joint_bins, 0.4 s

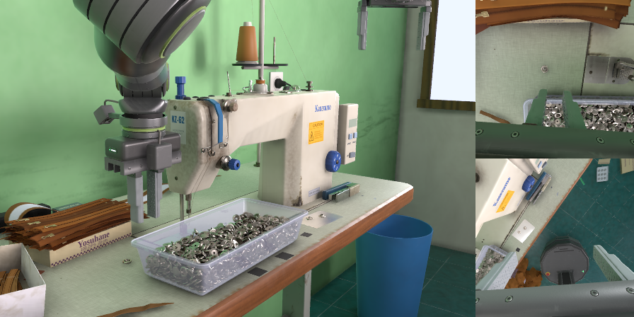R joints 59 -20 59 -5 -115 27, 598 55 353, 0 0 -100, 0 -100 0, 110. L joints -9 43 85 43 -75 42, 340 523 85, 4 2 -100, 74 -68 1, 22. Torso joints 886. Camera -370 419 313, 98 -5 -20, -5 -100 1

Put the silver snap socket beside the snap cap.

128 128 129 128 127 128 255 146 119 71 131 149 98 51 128
